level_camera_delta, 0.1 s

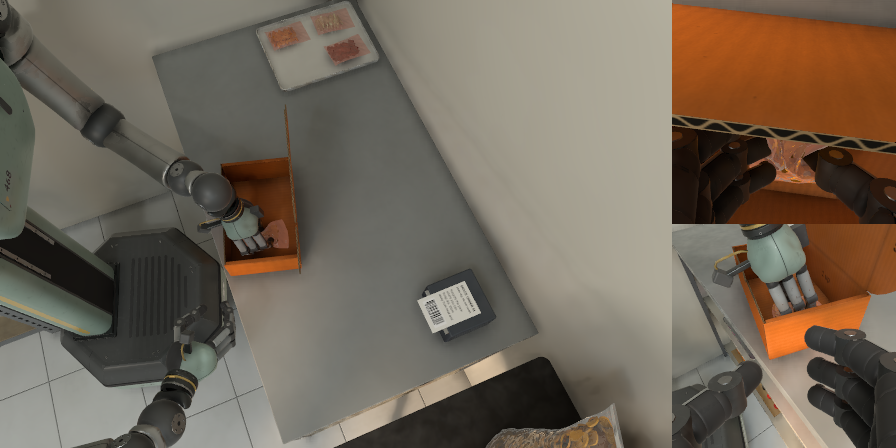R -244 1017 220, 19 43 88, 98 -4 -19, 30, tips 0 -24 144, 23 23 146, 0 23 146, -23 23 146. L -180 1142 429, 28 96 -4, -12 7 99, 16, tips 0 20 145, 23 -19 147, 0 -14 147, -23 -12 146. Base. Camera 1929, 0 93 37, 100 0 0

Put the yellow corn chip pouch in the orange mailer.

R500500500500500500501t500500500i500500500m500500500r500500500 L500500500500500500504t500505501i500494501m500494500r500492502 B500500500
